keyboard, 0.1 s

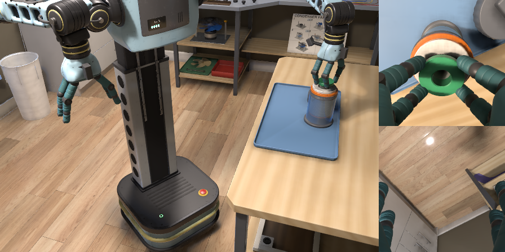R -264 461 767, 0 100 0, 81 0 58, 112, tips 19 -66 131, 19 66 131, -19 66 131, -19 -66 131. L 427 588 1085, 0 100 -1, 75 1 66, 31, tips 20 23 129, 19 -25 130, -19 -24 130, -19 24 130. Base. Camera 752, -2 57 82, 100 4 0

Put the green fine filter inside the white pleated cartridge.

L> f1 x15 index 1 0 0 middle 1 0 0 ring 1 0 0
